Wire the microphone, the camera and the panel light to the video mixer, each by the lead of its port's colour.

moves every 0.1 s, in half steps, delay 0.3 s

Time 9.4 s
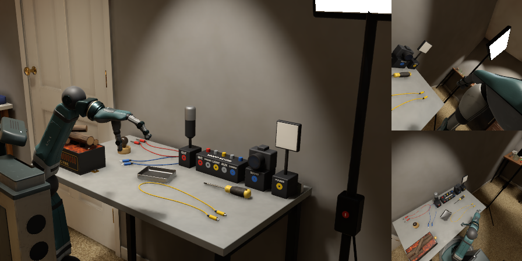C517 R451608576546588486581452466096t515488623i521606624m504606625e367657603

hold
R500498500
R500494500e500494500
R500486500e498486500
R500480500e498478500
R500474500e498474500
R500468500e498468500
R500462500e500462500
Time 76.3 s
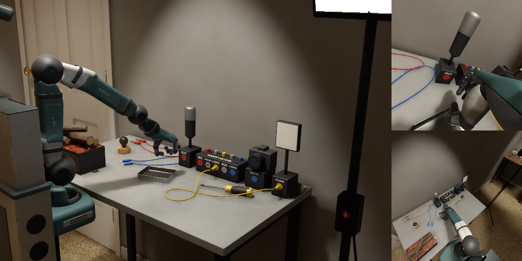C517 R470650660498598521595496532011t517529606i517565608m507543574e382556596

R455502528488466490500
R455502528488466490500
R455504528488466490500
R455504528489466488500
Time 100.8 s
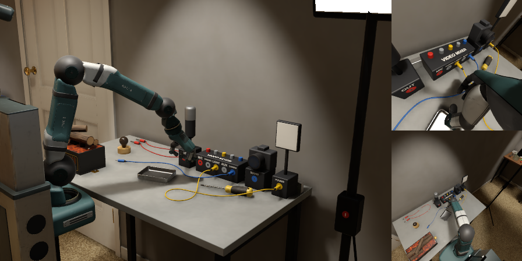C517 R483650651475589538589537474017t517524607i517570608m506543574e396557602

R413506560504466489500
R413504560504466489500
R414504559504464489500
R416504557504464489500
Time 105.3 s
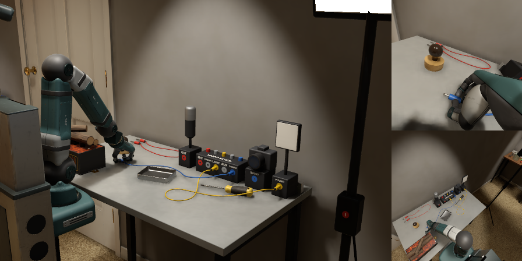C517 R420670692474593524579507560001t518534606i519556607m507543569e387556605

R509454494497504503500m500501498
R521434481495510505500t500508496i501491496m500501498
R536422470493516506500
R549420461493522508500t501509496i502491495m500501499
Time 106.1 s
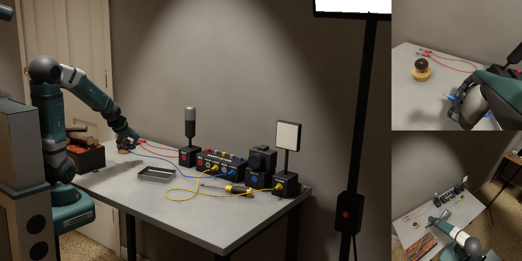C517 R427653686472593523585513550001t518534606i519555608m507544563e380556591

R574448435493532508500t502518489i504484488
R577458430494534509500
R580468426492536510500t501517490
R579476420494536509500
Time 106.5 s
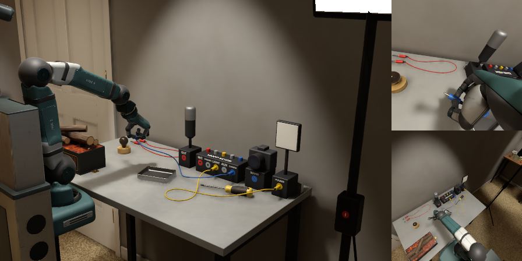C517 R440638675471593524593521531000t518535606i519555608m507545563e374557586

R581484417494536509500
R581490417494534509500
R582494415496534509500
R580496413496534509500
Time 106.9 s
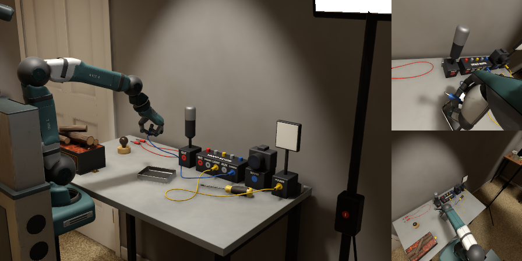C517 R455630661471592528596528506000t519535606i519555608m507545563e373557589

R580496413496534511500
R582496413496532511500
R580498415498530511500
R581500417498530509500
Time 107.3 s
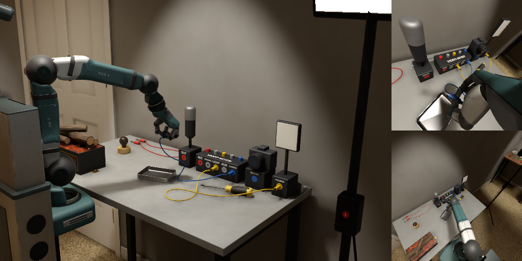C517 R471628645472590532592535481000t519535606i519555608m507545563e379556595

R583506421498528509500
R589514428498524511500
R593524439500520510500
R595536449500518510500
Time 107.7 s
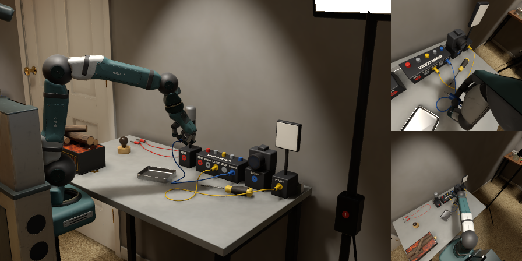C517 R490627627473588538580543458000t519535606i519555608m507545563e395557599

R594544460500514510500
R594550472500512510500
R592554480500510508500
R591558487500508508500
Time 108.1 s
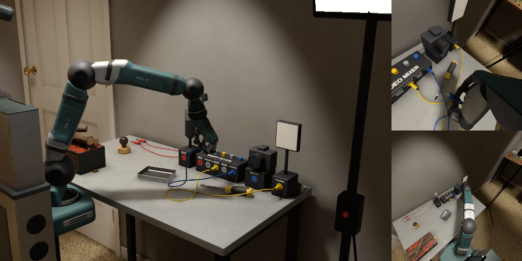C517 R507631616471586541570548448000t519535606i519555608m507545563e412561599

R590562491500508508500
R587564496500506510500
R574558501500504508500
R551548508
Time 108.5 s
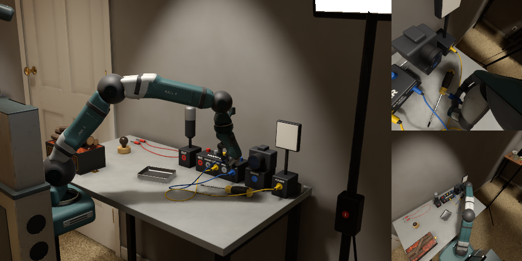C517 R527642612468584544562553443000t519535606i519555608m507545563e435573599

R531534512
R517520511t500515492
R508512507500500500500t500511494i503487491m500500499
Rt499507497i502491494
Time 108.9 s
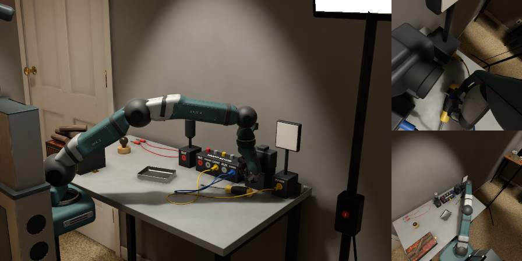C517 R543655612464582545557557441000t519535606i519555608m507545563e454594600

hold
R500500500
hold
hold
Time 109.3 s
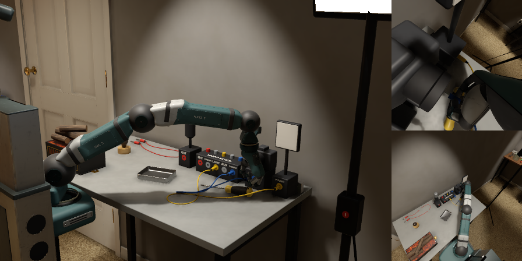C517 R545657614464582545557557441000t518535606i519555608m507545562e455596600

hold
hold
hold
R503504503501502487500
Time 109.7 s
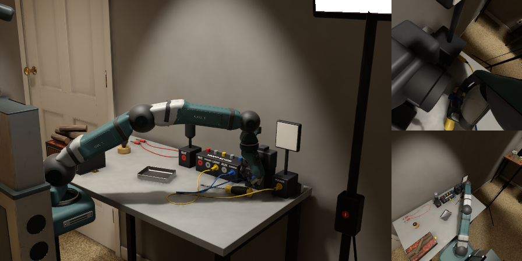C517 R545657614464582545557557441001t518534607i519555608m507545562e455596600

R504508507501506477500
R502506508502508473500t500509496m500500501
R506508507503508475500t500511495i502489492
R506508509503506483500t500508497i502491494
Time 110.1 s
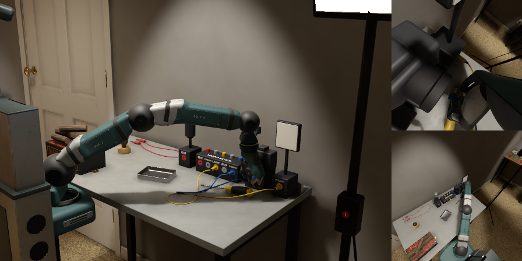C517 R545658614467583545559555441001t518534607i519555608m507545562e454593600

R506508509
R508508509
R508506507
R506502507
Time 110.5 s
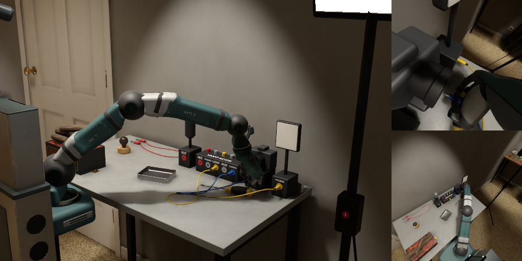C517 R547660616484586548564546439001t517534607i521555608m507545563e447585601

R505500505
R505500505
R503500505
Rt502509496
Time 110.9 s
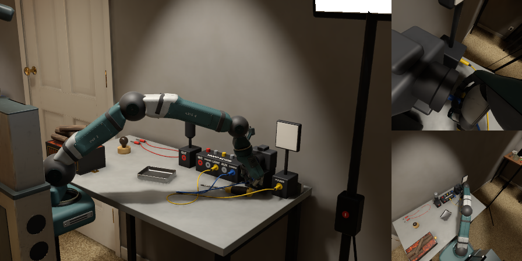C517 R548661618484586548564546439001t517534607i520555608m507545563e448586601

Rt503511495i501489493
Rt503513494i501487491
Rt503514493i502486490
Rt501510495i502489492m500500499
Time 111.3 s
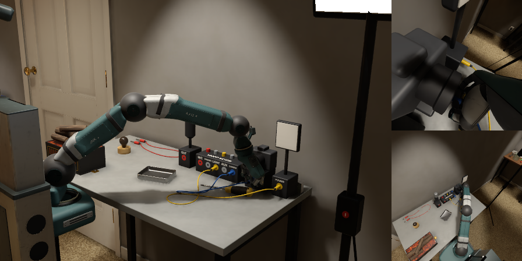C517 R549661618484586549564546439001t516534607i520555608m507545563e449587602

Rt501507497i501491494
hold
Rt502509496i501489493
R502500502t502512494i503488492m500500501
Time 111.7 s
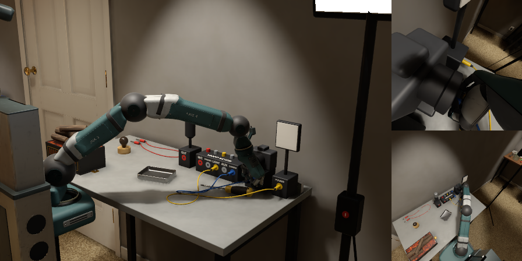C517 R549661619484586549564546439000t517535607i520555608m507545563e449587602

R503502503i503487491
R504502507500498500500
R506500507t502515492i504485489
R508500507t502518490i504483487
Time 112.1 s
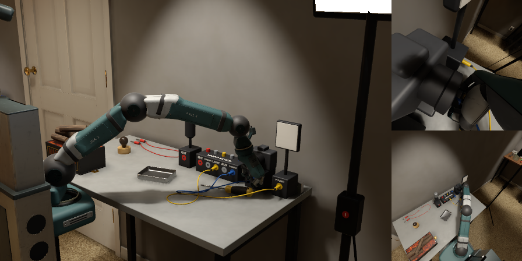C517 R549661619484586549564546439001t518534607i519555608m507545562e449587602

R506502507t503520488i505481484
R506502507t503523486i505479482
R508500509500498500500t504525484i506477480
R508500509t504526483i506476479
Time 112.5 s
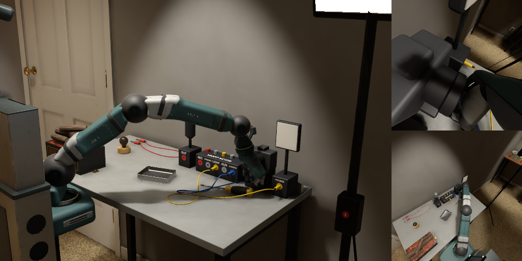C517 R550661620484586548565546439000t517535606i519555608m507545563e450588602

R508502509t505525483
R508502510i506476478
R508502510
R508502509500498500500
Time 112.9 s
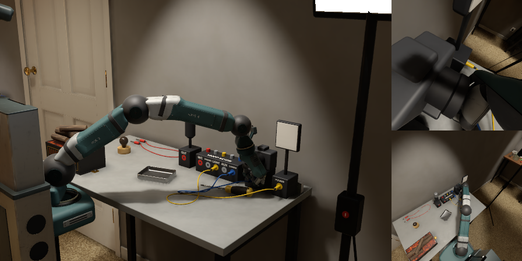C517 R551661621484586548565546440000t516536606i519555608m507545563e450589603

R510502510
Rt505525482i506476480
hold
hold
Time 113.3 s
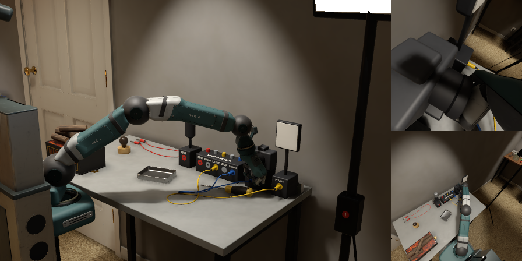C517 R551661621483586548565546440000t516536606i519555608m507545563e451590603

hold
hold
R510502510
hold
R511502512
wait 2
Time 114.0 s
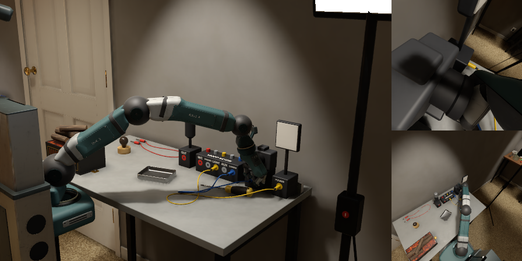C517 R551661622483586548565546440000t515536606i519556608m507545563e451590603

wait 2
R505500505
R500500500t505520488i504480486
R500500500t502507496i502492496
R500500500500500500500t500499500i500501500
Rt499497500i499503500
Rt499495501i499505499
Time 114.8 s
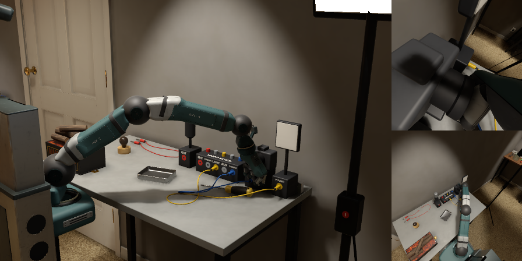C517 R551661622484586548565546440000t515536606i519556608m507545563e451589603

Rt501491500i499509499m500499505
Rt502492500m500498507
Rt503498500i499504500m500498508
R500498498m500500506
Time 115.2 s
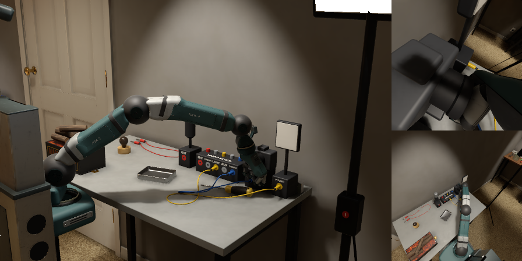C517 R551661622484586548565546440004t514533606i518559608m507545563e451589603

R498488490500502500500i500499500m500500504
R495474478i500500501m500501503
R486456464500504500500i500501500
R472446457500506498500i500501500
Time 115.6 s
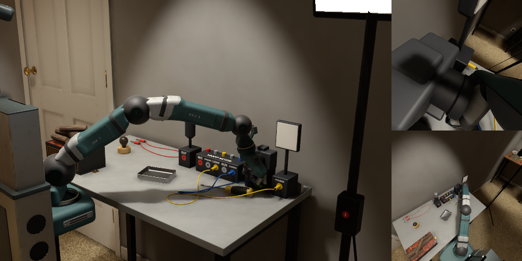C517 R551661621484586548565546440012t517527606i517566608m507543571e451589603

R442452476499500494500
R415466502498494492500i500499500
R400480521498490492500
R398492532499486494500
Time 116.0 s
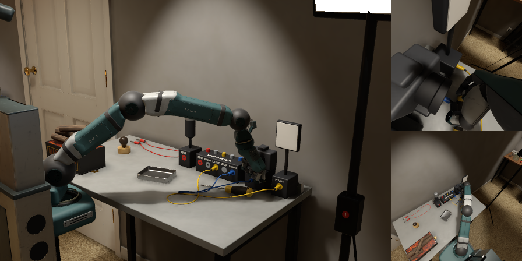C517 R548653615486586549564546438012t517528606i517566608m507544574e446584600

R400502540499484494500
R401504544499484494500
R402504548499482494500
R405504551499480494500
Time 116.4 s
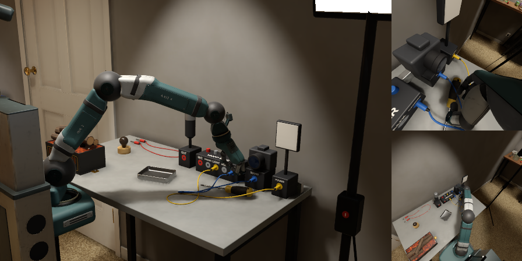C517 R528648618488587547571541442011t517528606i517566608m507544574e427568600

R408504557499478494500
R409504562499476494500
R414504567499474494500
R418504575501472494500
